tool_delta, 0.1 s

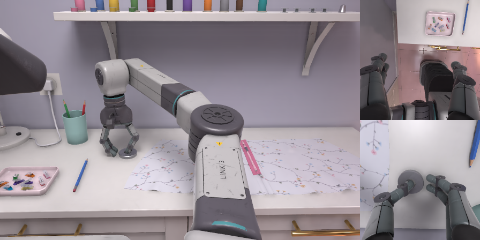R -179 415 759, 4 100 0, -100 4 -2, 25, tips 0 -21 145, 12 21 147, -12 20 147. L -499 177 463, 0 98 18, 100 0 2, 126, tips 0 75 145, 12 -74 147, -12 -74 147. Camera 433, 0 38 92, 100 0 0

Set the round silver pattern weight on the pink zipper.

R500499500501500500501t500499500i500500500m500500500 L500500500500500500500
